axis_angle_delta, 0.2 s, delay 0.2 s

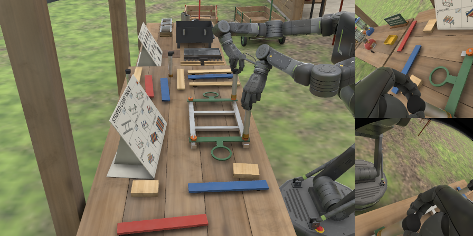R 523 -186 1003, -1 0 -100, -62 78 0, 21, tips 14 29 124, 23 65 125, 6 65 125, -10 43 56, -22 42 51. L 520 193 1003, 0 1 -100, -56 -83 -1, 22, tips 15 -30 124, 24 -66 125, 7 -67 125, -10 -43 56, -22 -41 51. Base. Camera 803 1512 1717, 1 -86 -51, -100 -1 -1

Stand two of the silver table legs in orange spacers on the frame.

right position: -0.1 -0.1 0.0; rotation: 0.00 -0.01 -1.00 28.9; gripper: 0.6; thumb: 0.4 2.8 -1.1; index: -0.2 -1.5 -0.5; middle: -0.1 -1.4 -0.6; ring: 0.0 0.0 0.0; little: 0.0 0.0 0.0
left position: -0.1 0.0 -0.1; rotation: 0.00 0.00 -1.00 29.0; gripper: 0.7; thumb: 0.3 -2.8 -1.1; index: -0.2 1.5 -0.5; middle: -0.1 1.5 -0.6; ring: 0.0 0.0 0.0; little: 0.1 0.1 0.1
base: 0.0 0.0 0.0
